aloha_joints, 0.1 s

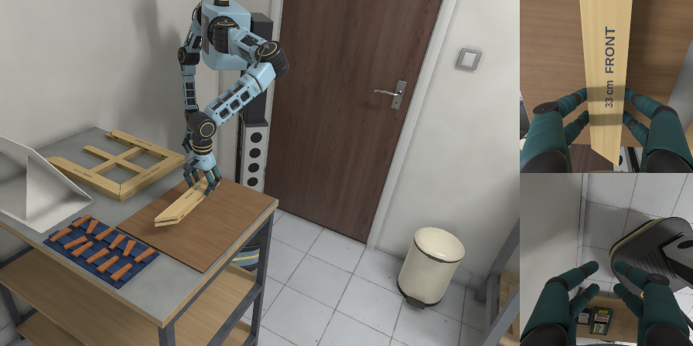R joints 22 32 -118 57 -162 20 130, 149 -280 572, 0 0 -100, -83 56 0, 20, tips 19 -18 131, 19 18 131, -19 18 131, -19 -18 131. L joints 86 116 -118 96 -92 58 -60, 207 608 930, 0 0 -100, 75 -66 0, 39, tips 19 27 130, 19 -28 131, -19 -28 131, -19 27 131. Torso joints 831. Base. Camera 338 1622 1634, -26 -81 -53, -96 25 8
[1.504, 2.019, -2.066, 1.680, -1.609, 1.017, -1.051, 0.35, 0.019, 0.027, 0.130, 0.019, -0.028, 0.131, -0.019, -0.028, 0.131, -0.019, 0.027, 0.131, 0.386, 0.557, -2.057, 0.991, -2.823, 0.345, 2.274, 0.18, 0.019, -0.018, 0.131, 0.019, 0.018, 0.131, -0.019, 0.018, 0.131, -0.019, -0.018, 0.131, 0.831, 0.000, 0.000, 0.000]

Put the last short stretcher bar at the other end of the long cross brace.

[1.506, 2.012, -2.068, 1.673, -1.606, 1.015, -1.052, 0.21, 0.019, 0.009, 0.124, 0.019, 0.003, 0.119, -0.019, 0.003, 0.119, -0.019, -0.003, 0.119, 0.389, 0.555, -2.061, 0.990, -2.814, 0.346, 2.270, 0.18, 0.019, -0.018, 0.131, 0.019, 0.018, 0.132, -0.019, 0.018, 0.132, -0.019, -0.018, 0.132, 0.832, 0.005, 0.006, -0.034]
